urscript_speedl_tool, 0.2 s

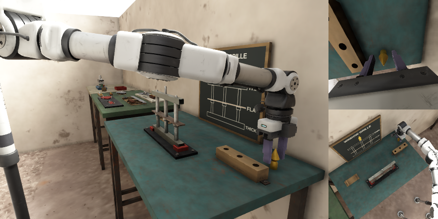R 326 285 545, 1 100 -1, 91 0 41, 49. Base. Camera 323, -1 23 97, 100 2 0

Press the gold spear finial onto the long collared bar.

speedl(in_tool([-0.002, -0.001, 0.003, 0.00, 0.00, 0.00]), a=5)
rq_move(235)
set_base([0.000, 0.000, 0.00])
